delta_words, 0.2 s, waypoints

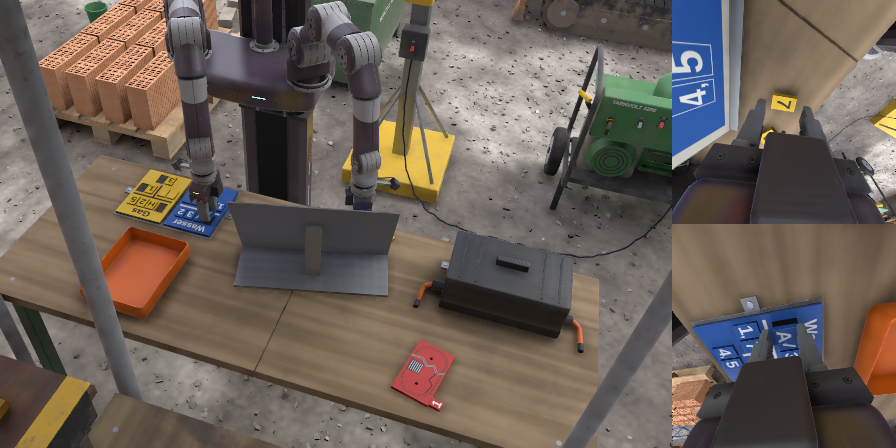R -302 1225 1309, 0 100 1, -31 0 -95, 37. L 123 1226 1284, 0 100 1, -3 -1 100, 50. Base. Camera 1270, 3 69 72, 100 -5 0

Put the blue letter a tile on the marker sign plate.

R right 0 close 11 L left 1 away 1 B500500500
